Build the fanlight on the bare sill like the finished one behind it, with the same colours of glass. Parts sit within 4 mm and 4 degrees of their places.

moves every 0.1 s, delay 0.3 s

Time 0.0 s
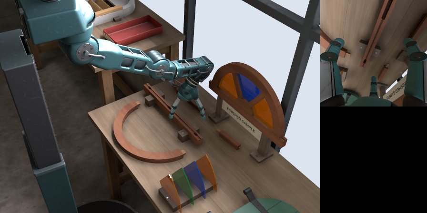C543 R532798568500600500590500543148t500416653i573542653m427542653e496715543

hold
B502500495
B507500482
B513500464
R502501499 B519499448
B523499437
R503501498 B526498431
B526498432
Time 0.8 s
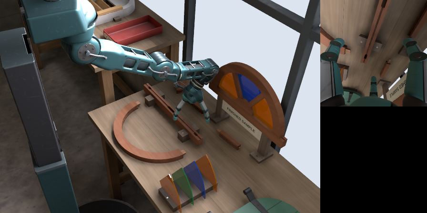C543 R539797562500600500593500537148t500416653i573542653m427542653e500715541

B524499438
B519499451
B513499464
R498499501 B507500481
R498499502
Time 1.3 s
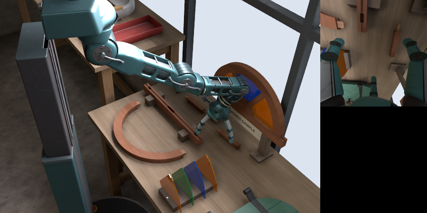C543 R562798538500600500599500516148t500416653i573542653m427542653e520715524

hold
hold
hold
hold
R499501506500501500500t500501500i499500500m501500500
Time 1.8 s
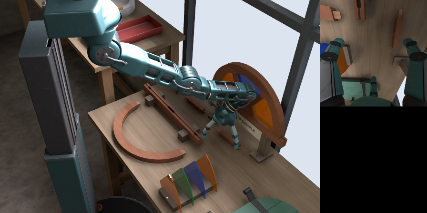C543 R567797530500600500600500509148t500416653i573542653m427542653e525715518

R496502514t500507500i494497500m506497500
R491503524500502500500t500512500i490494500m510494500
R488503531500503500500t500511500i490494500m510494500
R485504540500504500500t500508500i491495500m509495500
R482504547500505500500t500506500i491495500m509495500
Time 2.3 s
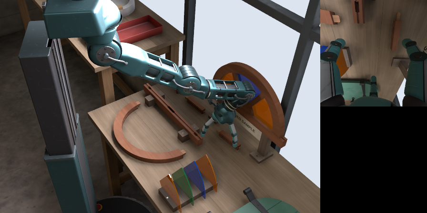C543 R566798533500600500600500508143t500420653i569540653m431540653e525715520

R480504550500506500500t500505500i491495500m509495500
R479502551500506500500t500505500i491495500m509495500
R477501551500506499500t500507500i491495500m509495500
R476500551501506499500t500508500i496498500m504498500
R476499550502506499500t500508500i496498500m504498500
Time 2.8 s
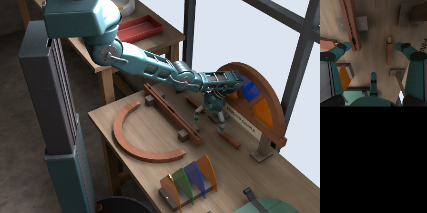C543 R557800556500600499600500499111t500433653i554531653m446531653e519718530

R477496550502507499500t500499500i499499500m501499500
R478494550502508500500t500503500i489494499m511494499
R480491551503510500500t500499500i499499500m501499500
R483488551504512499500t500505500
R486485550505513499500
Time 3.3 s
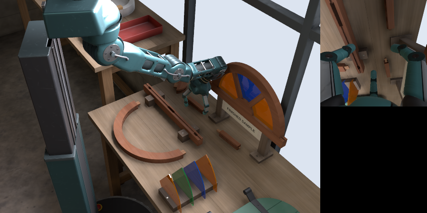C543 R545799583502600500599498487096t500441653i547527653m453527653e512719543

R490481550506515499500
R493479548506517499500
R495477545505518499500
R496475542505519499500
R496475539504519500500
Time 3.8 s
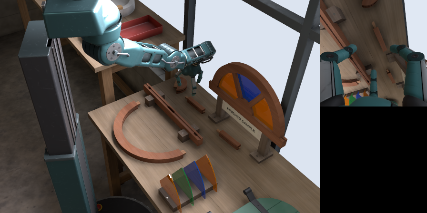C543 R537791609504600506593499464091t500445653i546527653m454527653e507714554

R496474536504519500500
R496472534504519500500
R494473532504519501500
R494472531504519501500
R493471531503519500500
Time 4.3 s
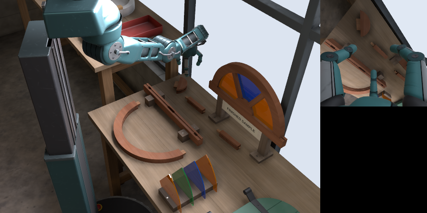C543 R535780629508599511578501437091t500445653i546527653m454527653e503709561

R491471529503519500500
R490472527503518500500
R491476523503516500500
R492479519503513500500
R495485512502509500500
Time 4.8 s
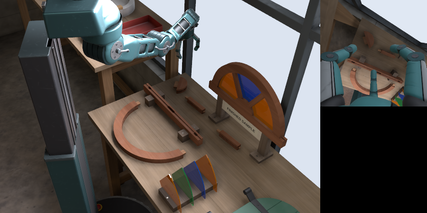C543 R531764646511598514549506413091t500445653i546527653m454527653e498706567

R497490508502506500500
R499495504
hold
R500500500500500500500
hold
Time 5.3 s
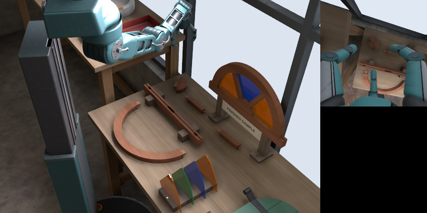C543 R528755654513598515533510406091t500445653i546527653m454527653e494704571

hold
R500502499
R500507499e500507500
R500512500e500513500
R500517500e500519500
R500520500e500521500
R500525500e500521500
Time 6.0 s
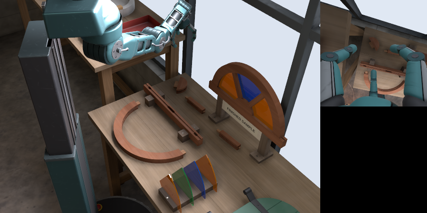C543 R528756654514598515532510406091t500445653i546527653m454527653e493705571

R500526500e500521500
R500523500e500521500
R500522500e500522500
R500522500e500522500
R500522500e500522500
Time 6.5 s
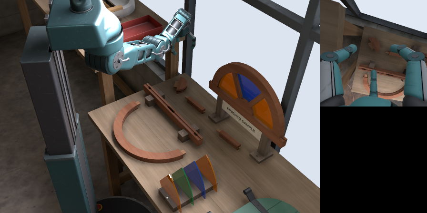C543 R528768654513598515532510406091t500445653i546527653m454527653e493716571

R500520500e500522500
R500521499e500522500
R500520499e500521500
R500520500e500520500
R500521500e500520500
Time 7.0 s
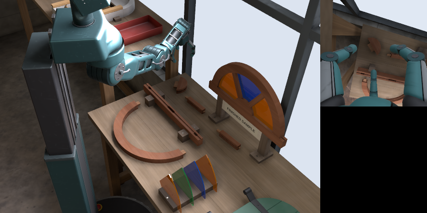C543 R528778654513598515532510406091t500445653i546527653m454527653e493727571

R500521500e500520500
R500520500e500520500
R500520500e500520500
R500519500e500520500
R500519500e500521500
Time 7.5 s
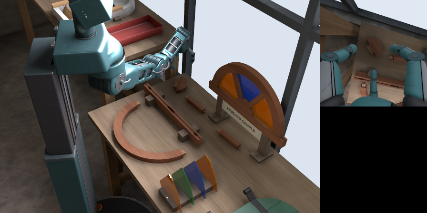C543 R528790654513598515532510406091t500445653i546527653m454527653e493738571

R500521500e500522500
R500522500e500522500
R500522500e500522500
R500521500e500522500
R500521499e500522500
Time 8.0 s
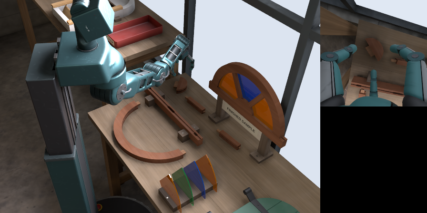C543 R528800654513598515532510406091t500445653i546527653m454527653e493749571

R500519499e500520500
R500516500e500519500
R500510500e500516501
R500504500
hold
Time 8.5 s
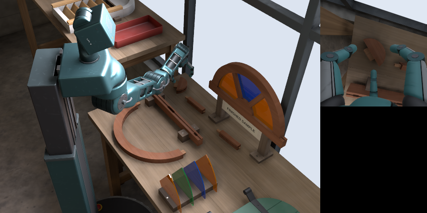C543 R528812654513598515532510406091t500445653i546527653m454527653e493760571

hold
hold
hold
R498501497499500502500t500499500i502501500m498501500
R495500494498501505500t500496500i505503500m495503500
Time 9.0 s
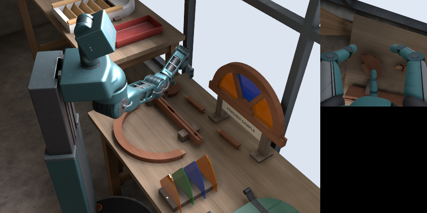C543 R528815654514598515532510406091t500445653i546527653m454527653e493764571

R492499491497502509500
R490498488495502511500
R488496485494502513500
R488496484494502513500
R489501487496501511500
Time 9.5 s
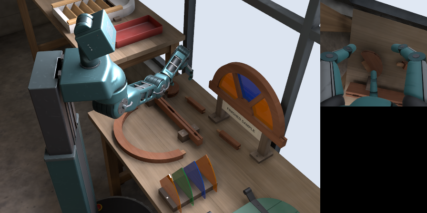C543 R525815652507599513530510405098t500443653i550529653m450529653e494764571

R491508491497501507500
R494512495498501504500
R497512498
R499509500
hold
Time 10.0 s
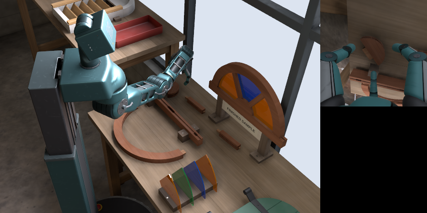C543 R519815645488599504526507404101t500442653i551529653m449529653e496764569

hold
hold
R498507500t500506500i496498500m504498500
R497514500500499500500t500511500i491495500m509495500
R497519500t500511500i490494500m510494500
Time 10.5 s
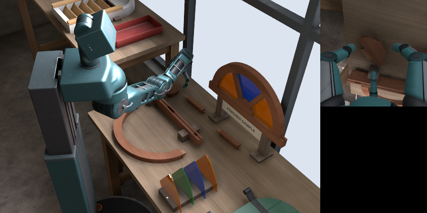C543 R518818645487599503525507403101t500442653i551529653m449529653e496765569

R498518501t500510500i490494500m510494500
R498513500t500502500i498499500m502499500
R499507500t500508498i490494498m510494498
Rt500503500i498499500m502499500
Rt500504500i496498500m504497500
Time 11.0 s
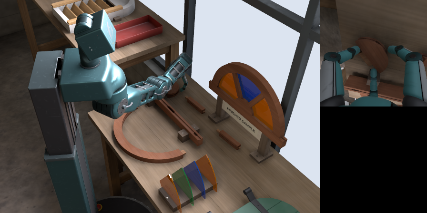C543 R517826645487599503526507404076t500455653i540523653m460523653e496765569

R500500500t500506499i491495498m508495498
Rt500513496i482490495m517490495
Rt500514496i480489494m518489494
Rt500508498i485491496m512493497
Rt500503500i489494498m506496499
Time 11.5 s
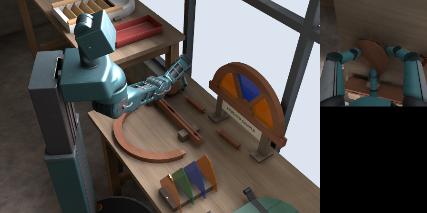C543 R517827645487599503526507404066t500459653i537521652m465520652e496765569

Rt500500501i492496498m503499499
Rt500499500i495497499m501500500
Rt500498500i496498499m500501500
Rt500497500i497498499m499501500
Rm499501500
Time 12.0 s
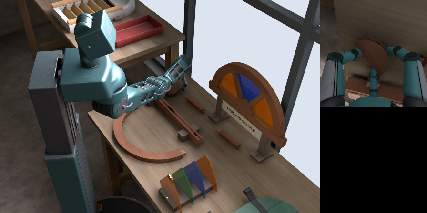C543 R517827645487599503526507404062t500462652i537521652m467519652e496765569

R500499500t500502500i493496499m503498500
R500492500t500506499i490494498m507496498
R500484499500500499500t500509498i486492497m511494497
R500482497501497495500t500507498i488493497m509495497
R500483495501495490500t500503499i490494498m506497499
R500487492502493486500t500501500i493496499m503498500
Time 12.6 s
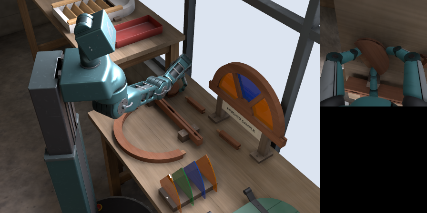C543 R517827645487599503526507404065t500460652i537521652m466520652e495765569

R500491490502492483500t500499500i495497499m501500500
R500494487502492482500t500499500
R500493486502493482500t500498500i496498499m501500500
R500493484503493482500t500499500i495497499
R499492484503492482500t500502500i493496499m503499500
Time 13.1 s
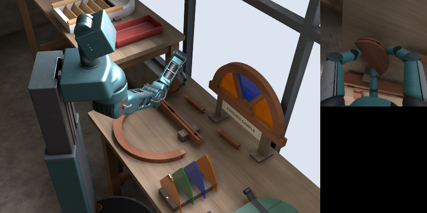C543 R518819642505600506536504407063t500462652i537521652m467519652e490776565

R497493483503492482500t500505499i490494498m506497498
R497492483503493482500i489494498m507496498
R497492482503493482500i491495498m506497498
R497492482502493482500t500502500i492496499m504498500
R496492481502493482500t500501500i493496499m503498500
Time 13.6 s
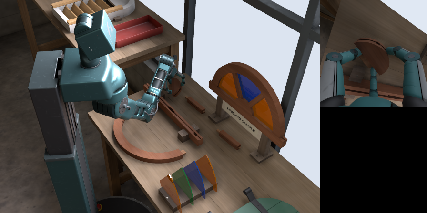C543 R518815634536592515548495413063t500461652i537521652m466519652e481789556

R496490479502492482500i494496499m502499500
R496490478502492482500t500499500i495497499
R495490477503493482500i496498499m501500499
R495491475503493482500
R496492474503493482500
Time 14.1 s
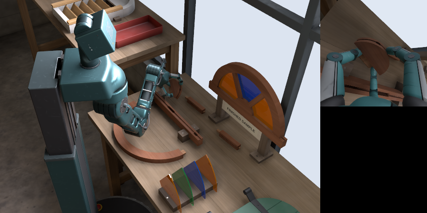C543 R517810624561575526556482419063t500462652i537521652m467519652e472800544

R496494474503493482500t500502500i493496499m503498500
R496495473503493482500t500504499i491495498m506497499
R495496471503493482500i490494498
R495496470503494481500i491495498
R494496470504494482500t500502500i493496499m504498499
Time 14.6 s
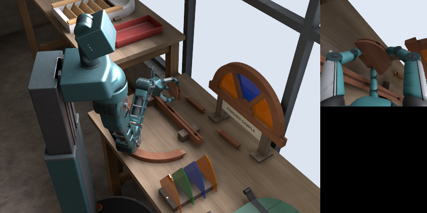C543 R516804612577550539559468426064t500461652i537521652m466520651e464809526

R493497470504494483500t500501500i494496499m503498499
R494500472503495485500i494497499m502499500
R495504478502496488500t500501500
R497510487501498493500t500501500i495497499
R499514496t500499500
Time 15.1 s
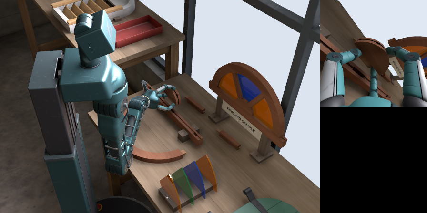C543 R513802597583521551555454430063t500462652i537521652m467519652e454812500

R500513500m502499499
R500509501
R500505500t500501500
Rt500503499i492496498m504498499
R500501500t500504499i491495498m505497499
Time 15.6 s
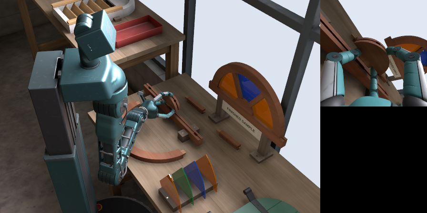C543 R511806591583511554552449431064t500461652i537521652m466519652e450810488

hold
hold
Ri492496499
Rt500502500i493496499m504498500
R499501500501501500500
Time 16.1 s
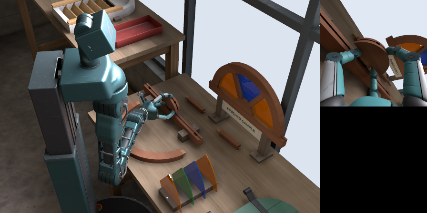C543 R511807591583511554552449431063t500461651i537521652m467519651e450810488

R499503500502502500500t500501500m503498500
R500505500i494497499m502499499
R500507500t500501500i495497499
R500506500t500499500i496497499m501499499
R500504500
R500502500t500501500i495497499
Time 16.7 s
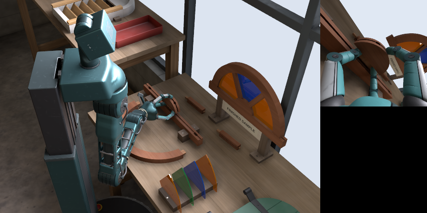C543 R511809591584510553550451429063t500461652i537521652m466519652e450810487

Rt500503500i493496499m504498500
Rt500505499i491495498m506497499
Rt500504499
Rt500502500i493496499m503498500
R499500500498500503500t500499500i495497499m501499500
R498499499496500506500i496498499
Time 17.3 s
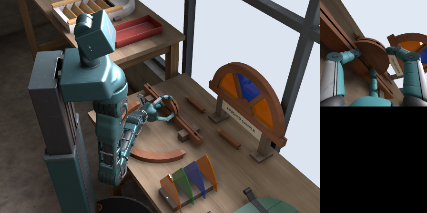C543 R511810591584510553550450429063t500461652i537521652m467519652e450810487

R497498499495500508500t500499500m499500500
R496498498495500509500
R497499498495500508500t500502500i493496499m503498499
R497501498495500507500t500505499i490494498m506496498
R498502498496501507500t500507499i488493498m509495498
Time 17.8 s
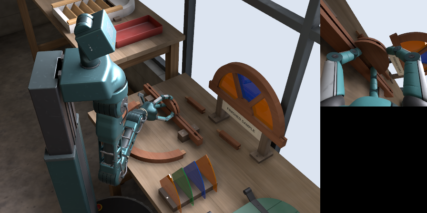C543 R511810590583518552554451432065t500460652i538522652m466520652e450811489

R498503499496501506500t500506499i489494498m507496499
R499504500497500505500t500505499i490494498
R500505499497500504500t500501500i492496499m503498499
R499504499498500503500t500500501i494497499m502499499
R499504499498500503500t500499501i495497500m500500499
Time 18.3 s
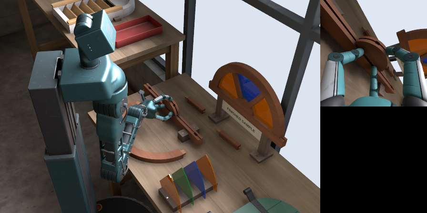C543 R509811589580533550560453435059t500464651i536521652m468518652e452811493

Rt500498500i496498499m499500500
Rt500498500i497498500
Rt500496500i499499500m496502501
Ri498499500
hold
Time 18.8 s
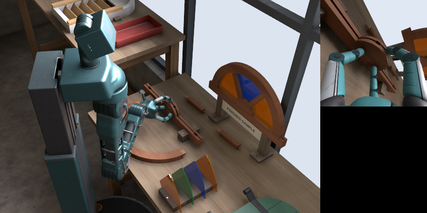C543 R509813589578539549562454437059t500464652i536521653m469518651e452812495

R500499500t500496500i499499499m497502500
R498493499t500492500i504502499m493504500
R496486497
R495482497
R495483497i502501500
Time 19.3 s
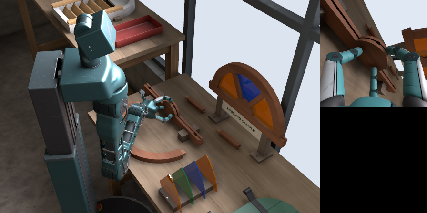C543 R509813589578539549562454437067t500459652i537521652m464521652e452812495

R497489498
hold
hold
hold
R500498500
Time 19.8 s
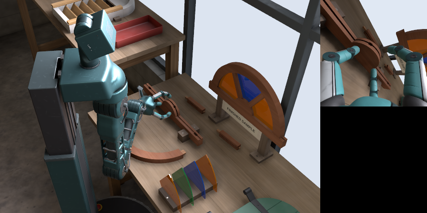C543 R506806588578539549563454437078t500453652i541523652m459524652e453812497

R500493500e500494499
R500486500e500485499
R500479500e500479499
R500474500e501478502
R500472500e501478503
R500475500e500478501
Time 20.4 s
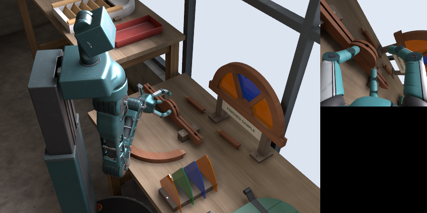C543 R507802588578539549562454437078t500453652i541523652m459524652e453809497

R500477500e500478500
R500479500e500478499
R500479500e500478499
R500479500e500478499
R500478500e500478499
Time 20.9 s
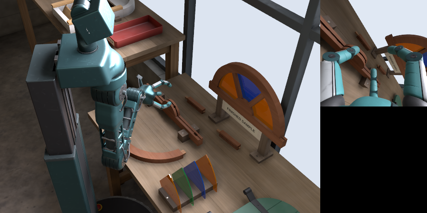C543 R506788588578539549562454437078t500453652i541523652m459524652e454797498

R500480500e499478498
R500484500e498478495
R500492500e498486496
hold
R500500500
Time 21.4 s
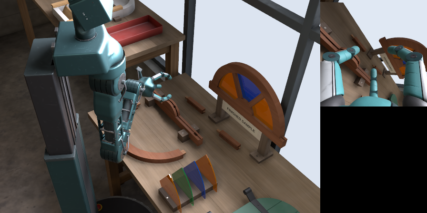C543 R506778588578539549562454437078t500453652i541523652m459524652e454786498

hold
hold
R504504504499500501500
R508510508498500503500
R514517514496500505500
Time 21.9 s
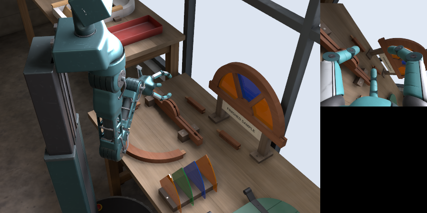C543 R506776588578539549562454437078t500453652i541523652m459524652e453782497

R520523519494500507500
R526528524492500509500
R530531526490499511500
R532532526489499513500
R533532524489498514500
